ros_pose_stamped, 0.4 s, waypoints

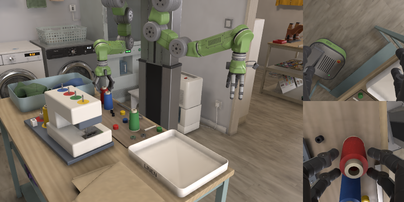R 232 -137 869, 0 0 -100, -94 34 0, 44, tips 18 -30 147, 18 30 147, -18 30 146, -18 -30 146. L 46 587 998, 0 0 -100, 84 55 0, 126, tips 18 74 147, 18 -74 147, -18 -74 147, -18 74 147. Base. Camera 1152 1040 1422, -70 -60 -39, -66 75 1
right_pose: {position: {x: 0.2325, y: -0.1375, z: 0.8690}, orientation: {x: 0.574, y: -0.819, z: -0.002, w: 0.000}}
right_gripper: {position: 0.0435}
right_thumb: {thumb_x: 0.0183, thumb_y: -0.0299, thumb_z: 0.1468}
right_index: {index_x: 0.0184, index_y: 0.0297, index_z: 0.1465}
right_middle: {middle_x: -0.0184, middle_y: 0.0297, middle_z: 0.1461}
right_ring: {ring_x: -0.0184, ring_y: -0.0300, ring_z: 0.1465}
left_pose: {position: {x: 0.0458, y: 0.5868, z: 0.9978}, orientation: {x: 0.475, y: 0.880, z: 0.000, w: 0.000}}
left_gripper: {position: 0.1261}
left_thumb: {thumb_x: 0.0184, thumb_y: 0.0740, thumb_z: 0.1466}
left_index: {index_x: 0.0184, index_y: -0.0741, index_z: 0.1465}
left_middle: {middle_x: -0.0184, middle_y: -0.0741, middle_z: 0.1465}
left_ring: {ring_x: -0.0184, ring_y: 0.0741, ring_z: 0.1465}
base: {forward: 0.0000, left: 0.0000, turn_left: 0.000}

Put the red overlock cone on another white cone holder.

right_pose: {position: {x: 0.2329, y: -0.1369, z: 0.8585}, orientation: {x: 0.571, y: -0.821, z: -0.001, w: -0.001}}
right_gripper: {position: 0.0420}
right_thumb: {thumb_x: 0.0182, thumb_y: -0.0284, thumb_z: 0.1468}
right_index: {index_x: 0.0184, index_y: 0.0281, index_z: 0.1466}
right_middle: {middle_x: -0.0184, middle_y: 0.0287, middle_z: 0.1465}
right_ring: {ring_x: -0.0184, ring_y: -0.0293, ring_z: 0.1467}
left_pose: {position: {x: 0.0455, y: 0.5868, z: 0.9977}, orientation: {x: 0.480, y: 0.877, z: 0.000, w: 0.002}}
base: {forward: -0.0002, left: 0.0000, turn_left: 0.000}
